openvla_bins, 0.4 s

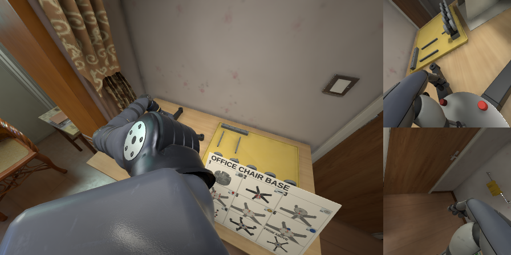R 489 341 13, 0 67 74, 95 -23 21, 96, tips 15 -12 123, 21 106 124, 4 106 125, -13 107 122, -28 104 102. L -140 19 860, -1 67 74, -98 -15 13, 75, tips 22 -4 125, 23 -94 126, 7 -94 126, -10 -40 66, -21 -39 59. Base. Head 72 48. Camera 735, 0 -67 -74

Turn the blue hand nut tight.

128 128 128 128 128 128 255 128 128 128 128 128 128 128 128 128 128 128 128 128 128 128 110 121 135 128 128 128 215 123 129 128 128 128 128 128 128 128 128 128 128 128 128 128 128 128 128 128 128
